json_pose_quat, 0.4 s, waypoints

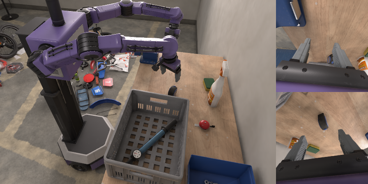R 656 -58 1087, 14 22 -97, -84 54 0, 80. L 626 328 1019, -7 -41 -91, 98 -18 0, 58. Camera 636 -858 1742, -13 69 -71, 98 20 1
{"right": {"position": [0.656, -0.058, 1.087], "rotation": [0.114, -0.477, 0.869, 0.064], "gripper": 0.080}, "left": {"position": [0.626, 0.328, 1.019], "rotation": [0.139, 0.749, 0.626, -0.165], "gripper": 0.058}}

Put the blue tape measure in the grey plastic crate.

{"right": {"position": [0.663, -0.020, 1.001], "rotation": [0.147, -0.480, 0.861, 0.083]}, "left": {"position": [0.626, 0.327, 1.019]}}
